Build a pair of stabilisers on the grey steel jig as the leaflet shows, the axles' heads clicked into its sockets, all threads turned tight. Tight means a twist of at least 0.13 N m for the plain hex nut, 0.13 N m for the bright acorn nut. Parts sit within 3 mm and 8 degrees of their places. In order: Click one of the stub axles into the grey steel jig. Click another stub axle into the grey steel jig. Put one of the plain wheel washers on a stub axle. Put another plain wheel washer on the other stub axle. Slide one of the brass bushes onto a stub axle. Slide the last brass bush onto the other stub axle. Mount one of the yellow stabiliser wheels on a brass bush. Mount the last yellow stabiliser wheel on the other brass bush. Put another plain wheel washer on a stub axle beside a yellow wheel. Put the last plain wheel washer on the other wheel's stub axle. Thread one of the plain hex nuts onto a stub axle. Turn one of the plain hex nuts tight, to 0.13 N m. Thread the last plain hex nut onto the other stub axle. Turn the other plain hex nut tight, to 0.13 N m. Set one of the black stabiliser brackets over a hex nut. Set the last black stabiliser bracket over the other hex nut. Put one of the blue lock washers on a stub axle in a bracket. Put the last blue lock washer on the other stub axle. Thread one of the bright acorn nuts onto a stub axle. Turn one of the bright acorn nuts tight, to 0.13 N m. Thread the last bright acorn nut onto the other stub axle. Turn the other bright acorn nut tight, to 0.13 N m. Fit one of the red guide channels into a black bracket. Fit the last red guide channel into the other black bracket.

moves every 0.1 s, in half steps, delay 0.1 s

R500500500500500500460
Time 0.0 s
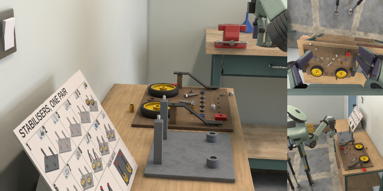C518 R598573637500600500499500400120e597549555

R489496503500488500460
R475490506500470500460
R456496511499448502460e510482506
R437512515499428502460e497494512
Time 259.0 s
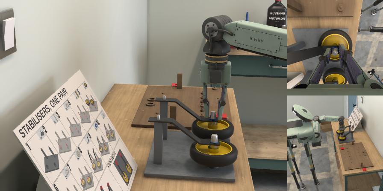C518 R550611564500600500600500497024e625562514

R500500500500392500500e503494502
R500500500500392500500e502498501
R500500500500390500500e502498501
R500500500500390500500e498502499
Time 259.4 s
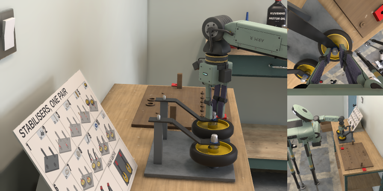C518 R551611564500600500572500570024e625562514

R500500500500392500500e497506498
R500500500500390500500e500500500
R500500500500390500500e501496503
R500500500500390500500e502492504
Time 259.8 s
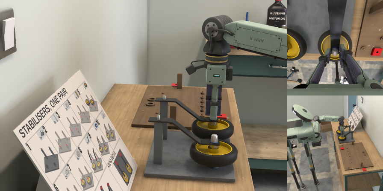C518 R550611564500600500500500600024e625562514

R500500500500390500500e498504499
R500500500500390500500e498502499
R500500500500392500500e497502501
R500500500500390500500e496504500
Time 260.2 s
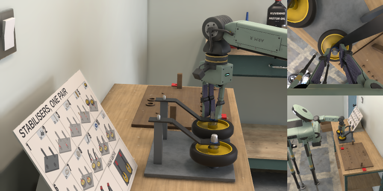C518 R550611564500600500428500569024e625562514

R500500500500390500500e500500500
R500500500500398500484e501492503
R500500500500434500500
R500500500500476500500
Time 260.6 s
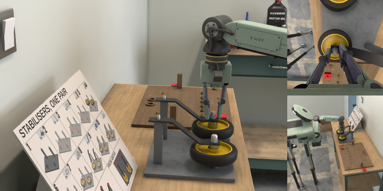C518 R550611564500600500400500501022e625561514

Re498506499
hold
hold
hold
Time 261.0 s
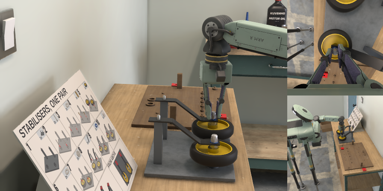C518 R550611564500600500400500497016e625562514

hold
R500500500500544500500
R500500500500590500500
R500500500500608500500
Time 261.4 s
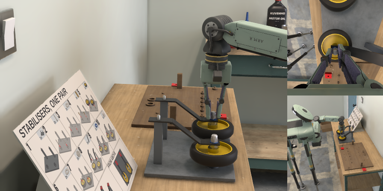C518 R551611564500600500402500519016e625563514

R500500500500606500500
R500500500500610500500e490518496
R500500500500608500500e498504499
R500500500500610500500e502496501
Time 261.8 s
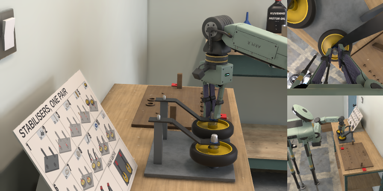C518 R551611564500600500445500584016e622571512

R500500500500608500500e503492502
R500500500500608500500e500500500
R500500500500608500500e500500500
R499500502500612500500e497502501
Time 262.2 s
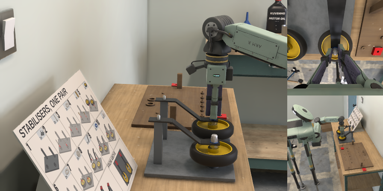C518 R551611563500600500522500598016e622570512

R499500502500610500500e500498500
R499500502500610500500e498504499
R499500502500608500500e500500500
R499500502500608500500e498504499
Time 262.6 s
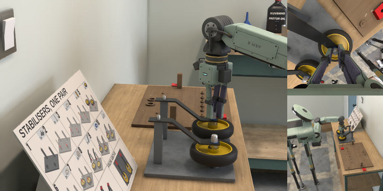C518 R550611563500600500585500552016e622570512

R501500503500610500500e500500500
R502500501500610500500e501502498
R502500501500608500500e504492500
R502500501500610500500e501502498
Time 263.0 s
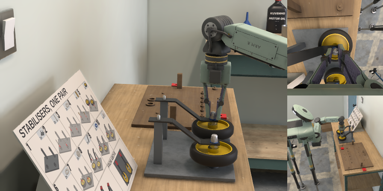C518 R550611563500600500597500475016e621571512

R502500501500612500500e502496501
R502500501500610500500e498506499
R502500501500610500500e502496501
R502500501501608498500e498504499
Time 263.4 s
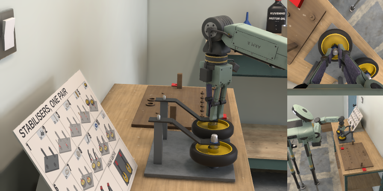C518 R550611563500600500548500413016e621571512

R502500501501610498500e500498500
R502500501500608500500e497508498
R502500501500604500510
R503500499500566500508
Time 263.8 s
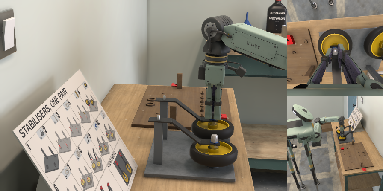C518 R550611564500600500471500404016e621571512

hold
R500500500500504500500
R497500501500492500500
R498500499501454498500
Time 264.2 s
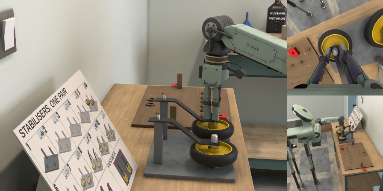C518 R551611564500600500453500412024e620574511

R500500500501414498500e517462506
R502500501500394500500
R500500500500392500500
R500498500500394500500
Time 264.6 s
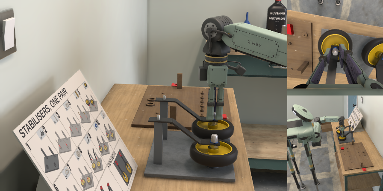C518 R551611564500600500513500401024e622568512

R500500500500390500500e512476507
R500500500500390500500e507488504
R498500499500390500500e503500499
R500498500500392500500e503494502
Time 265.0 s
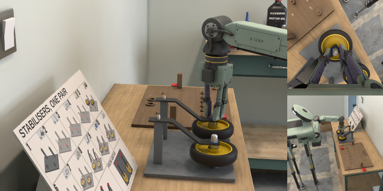C518 R550611564500600500580500440024e625562514

R500500500500388500500e503498499
R501500498500390500500e498504499
R500500500500390500500e500500500
R500500500500390500500e498506499
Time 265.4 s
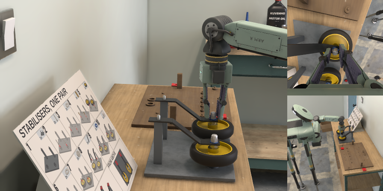C518 R550611563500600500599500517024e625562514

R500500500500392500500e498502499
R500500500500392500500e498504499
R500500500500390500500e501494503
R500500500500392500500e502498501
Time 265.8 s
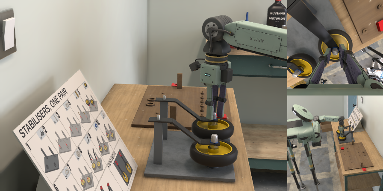C518 R550611564500600500556500583024e625562514

R500500500500390500500e498502499
R500500500500390500500e500500500
R500500500500392500500e496504500
R500500500500392500500e501494503
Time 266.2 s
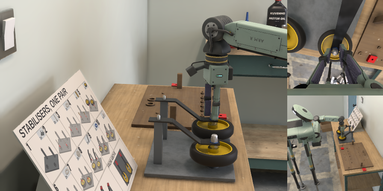C518 R550611563500600500479500598024e625562514

R500500500500390500500e500498500
R500500500500390500500e502498501
R500500500500392500500e497502501
R500500500500392500500e497506498
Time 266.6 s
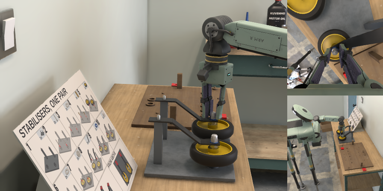C518 R550611564500600500415500553024e625562514

R500500500500398500484e498502499
R500502500500436500500
R500500500500474500500
hold
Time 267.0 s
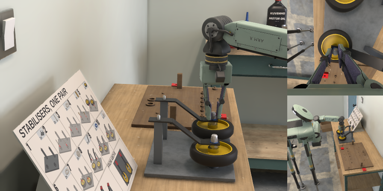C518 R551611564500600500400500497017e625562514

hold
hold
hold
hold
R500500500500544500500
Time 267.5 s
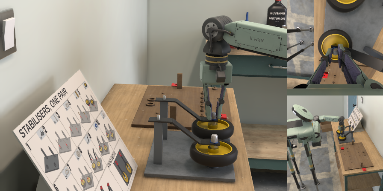C518 R551611564500600500400500497016e625562514

R500500500500590500500
R500500500500608500500
R500500500500608500500
R499500502500608500500e490520496
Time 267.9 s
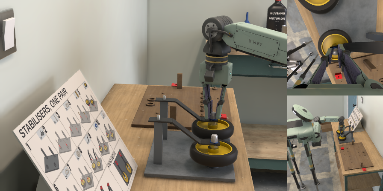C518 R551611563500600499412500547016e623568512

R499500502500610500500e496508500
R499500502500608500500e500498500
R499500502500608500500e504492500
R499500502500608500500e502496501
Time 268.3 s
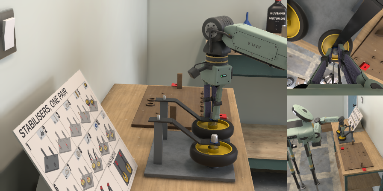C518 R551611563500600499472500596016e622571512

R499500502500610500500e502498501
R499500502500612500500e498504499
R501500503500610500500e500500500
R501500503500610500500e498502499
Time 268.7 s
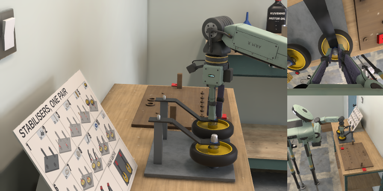C518 R550611563500600500550500587016e622571512

R502500501500608500500e500500500
R502500501500608500500e500502500
R502500501500610500500e502496501
R502500501500608500500e500500500
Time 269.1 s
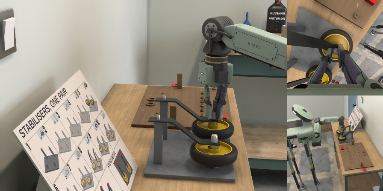C518 R550611563499600500597501524016e622571511

R502500501500608500500e503490502
R502500501500610500500e499500502
R502500501500610500500e502496501
R502500501500608500500e495504501
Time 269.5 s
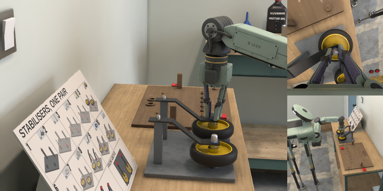C518 R550611564500600500584500446016e622571512

R502500501500610500500e502496501
R503500499500610500500e498506499
R501500498500608500500e500500500
R501500498500608500500e496506500
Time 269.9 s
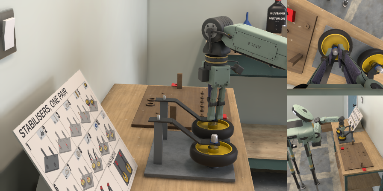C518 R550611564500600500520500402016e622571512

R500500500500600500510
R500500500500564500508
R500500500500524500500
hold
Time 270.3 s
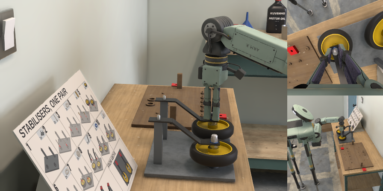C518 R550612564500600500455500411023e620575511

R500500500500492500500
R500500500500452500500
R500500500500412500500e519458507
R502498501500390500500
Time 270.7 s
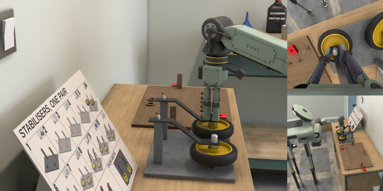C518 R550612563500600500465500406024e620573511

R501498498500388500500
R500500500500386500500
R500500500500388500500e507480507
R500500500500386500500e500500500
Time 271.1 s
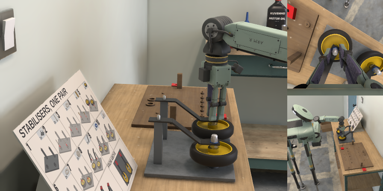C518 R551611564500600500545500411024e625563514

R498500499502386501500e501504498
R498500499500384500500e499504497
R500500500500384500500
R500500500500386500500e502496501
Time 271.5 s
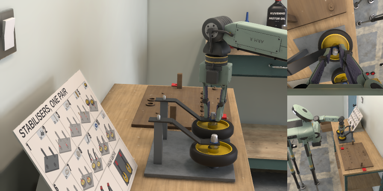C518 R550611563500600500596500473024e625563514

R501500498500386500500e503502499
R500500500500386500500e498504499
R500500500500386500500e498504499
R499500502500386500500e500498500
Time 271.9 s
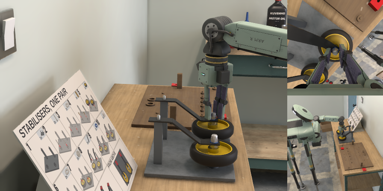C518 R550611563500600500584500554024e625562514

R500500500500388500500e498504499
R500500500500388500500e500500500
R500500500500386500500e500502500
R500500500500386500500e498502499
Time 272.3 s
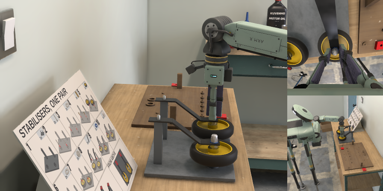C518 R550611564500600500516500599024e625562514

R500500500500394500484e500500500
R500500500500434500500
R500500500500474500500
hold
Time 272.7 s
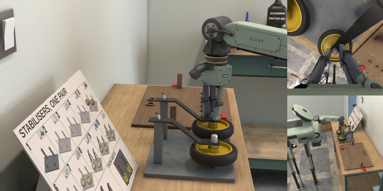C518 R550611564500600500449500586020e625562514

hold
hold
R499500502500508500500
R499500502500542500500
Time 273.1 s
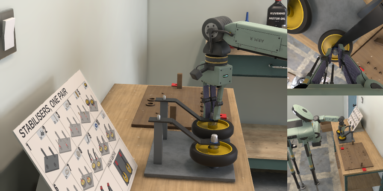C518 R551612563500600500447500585016e625561514

R499500502500578500500
R501500503502596501500
R501500503502602501500
R501500503500602500500e491520495
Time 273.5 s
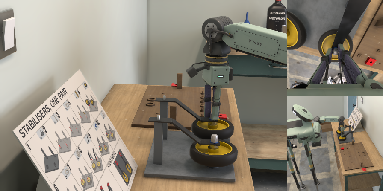C518 R550612563500600500490500600016e623567512

R501500503500602500500e494510499
R501500503501602498500e498504499
R501500503501602498500e498504499
R502500501500602500500e502496501
